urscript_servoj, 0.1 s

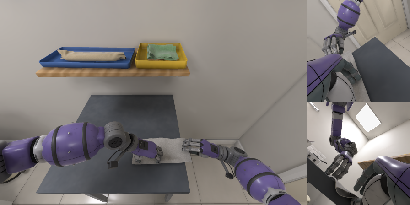R joints 35 32 -24 57 143 -85 -129, 407 -152 10, 26 84 -47, 0 49 87, 14, tips 15 33 124, 21 62 125, 4 63 125, -12 62 122. L joints 75 43 -85 111 69 -45 -25, 357 24 16, 0 0 -100, -4 100 0, 62, tips 15 -8 125, 21 -85 125, 4 -85 125, -13 -86 121. Torso joints 435. Base. Head 0 45. Camera 166 0 561, 71 0 -70, 0 -100 0
servoj([0.6124, 0.5651, -0.4140, 0.9934, 2.4931, -1.4776, -2.2520]) # right
rq_move(218) # right
set_thumb([0.015, 0.033, 0.124]) # right
set_index([0.021, 0.062, 0.125]) # right
set_middle([0.004, 0.063, 0.125]) # right
set_ring([-0.012, 0.062, 0.122]) # right
servoj([1.3019, 0.7554, -1.4846, 1.9451, 1.2004, -0.7802, -0.4385]) # left
rq_move(89) # left
set_thumb([0.015, -0.008, 0.125]) # left
set_index([0.021, -0.085, 0.125]) # left
set_middle([0.004, -0.085, 0.125]) # left
set_ring([-0.013, -0.086, 0.121]) # left
set_torso([0.435])
set_base([0.000, 0.000, 0.0000])
set_head([-0.0008, 0.7802])

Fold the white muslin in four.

rq_move(208) # right
set_thumb([0.015, 0.031, 0.125]) # right
set_index([0.021, 0.064, 0.126]) # right
set_middle([0.004, 0.062, 0.124]) # right
set_ring([-0.012, 0.064, 0.122]) # right
rq_move(88) # left
set_middle([0.004, -0.086, 0.125]) # left
